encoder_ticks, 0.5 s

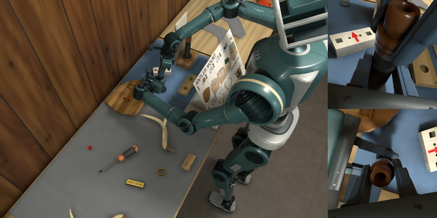R joints 90 2 -111 66 -88 57 30, 552 56 140, 21 16 -97, 59 -81 0, 32. L joints 36 9 -16 52 -97 80 -89, 552 49 83, 4 -91 -40, -100 -5 1, 30. Torso joints 490. Base. Camera -32 837 1187, 34 -47 -82, -82 -58 -1
3074,2068,781,2798,1041,2699,2386,32,2459,2145,1869,2642,940,2953,1034,30,490,0,0,2048

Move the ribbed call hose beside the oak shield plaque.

3077,2069,781,2802,1040,2702,2390,0,2457,2146,1869,2639,940,2953,1027,0,491,0,0,2048
